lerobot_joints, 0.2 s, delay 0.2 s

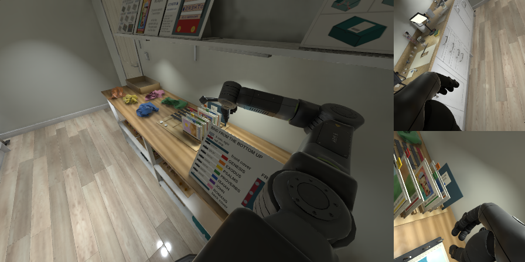R joints 90 93 -84 117 49 -92 70, 363 -557 248, -5 -19 -98, 62 -78 11, 14, tips 15 33 124, 24 62 126, 6 62 125, -10 40 66, -22 39 60. L joints 100 94 -60 141 83 -106 70, 277 380 343, 0 0 -100, -87 -50 0, 96, tips 15 12 123, 21 -106 124, 4 -106 125, -13 -107 122, -28 -104 102. Torso joints 374. Base. Head -43 39. Camera 53 -60 618, 57 -53 -62, -68 -73 0
{"right_j1.pos": 90.4, "right_j2.pos": 92.7, "right_j3.pos": -83.6, "right_j4.pos": 116.6, "right_j5.pos": 48.7, "right_j6.pos": -91.6, "right_j7.pos": 69.9, "right_grip.pos": 14, "right_thumb_x.pos": 15.1, "right_thumb_y.pos": 32.8, "right_thumb_z.pos": 124.2, "right_index_x.pos": 23.6, "right_index_y.pos": 61.5, "right_index_z.pos": 125.6, "right_middle_x.pos": 6.3, "right_middle_y.pos": 61.6, "right_middle_z.pos": 125.2, "right_ring_x.pos": -9.9, "right_ring_y.pos": 40.3, "right_ring_z.pos": 66.2, "right_little_x.pos": -21.6, "right_little_y.pos": 39.2, "right_little_z.pos": 59.9, "left_j1.pos": 99.7, "left_j2.pos": 93.6, "left_j3.pos": -60.3, "left_j4.pos": 140.7, "left_j5.pos": 83.4, "left_j6.pos": -105.6, "left_j7.pos": 70.4, "left_grip.pos": 100, "left_thumb_x.pos": 15.1, "left_thumb_y.pos": 12.0, "left_thumb_z.pos": 123.1, "left_index_x.pos": 21.1, "left_index_y.pos": -105.7, "left_index_z.pos": 124.2, "left_middle_x.pos": 4.0, "left_middle_y.pos": -106.2, "left_middle_z.pos": 125.3, "left_ring_x.pos": -12.5, "left_ring_y.pos": -106.9, "left_ring_z.pos": 121.5, "left_little_x.pos": -28.1, "left_little_y.pos": -104.4, "left_little_z.pos": 102.2, "t1.pos": 374.2, "forward.pos": 0.0, "left.pos": 0.0, "turn_left.pos": 0.0, "pan.pos": -43.2, "tilt.pos": 38.5}

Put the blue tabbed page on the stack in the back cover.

{"right_j1.pos": 93.0, "right_j2.pos": 68.4, "right_j3.pos": -87.6, "right_j4.pos": 92.5, "right_j5.pos": 49.8, "right_j6.pos": -103.2, "right_j7.pos": 83.3, "right_grip.pos": 14, "right_thumb_x.pos": 15.3, "right_thumb_y.pos": 32.6, "right_thumb_z.pos": 124.2, "right_index_x.pos": 24.1, "right_index_y.pos": 61.7, "right_index_z.pos": 125.7, "right_middle_x.pos": 6.3, "right_middle_y.pos": 61.2, "right_middle_z.pos": 125.7, "right_ring_x.pos": -9.9, "right_ring_y.pos": 40.3, "right_ring_z.pos": 66.2, "right_little_x.pos": -21.5, "right_little_y.pos": 39.2, "right_little_z.pos": 60.0, "left_j1.pos": 100.7, "left_j2.pos": 93.7, "left_j3.pos": -61.3, "left_j4.pos": 140.8, "left_j5.pos": 83.4, "left_j6.pos": -105.6, "left_j7.pos": 70.4, "left_grip.pos": 100, "left_thumb_x.pos": 15.1, "left_thumb_y.pos": 12.0, "left_thumb_z.pos": 123.1, "left_index_x.pos": 21.1, "left_index_y.pos": -105.6, "left_index_z.pos": 124.2, "left_middle_x.pos": 4.0, "left_middle_y.pos": -106.2, "left_middle_z.pos": 125.3, "left_ring_x.pos": -12.5, "left_ring_y.pos": -106.9, "left_ring_z.pos": 121.5, "left_little_x.pos": -28.1, "left_little_y.pos": -104.4, "left_little_z.pos": 102.2, "t1.pos": 374.9, "forward.pos": 0.1, "left.pos": 0.0, "turn_left.pos": 0.0, "pan.pos": -43.0, "tilt.pos": 38.5}
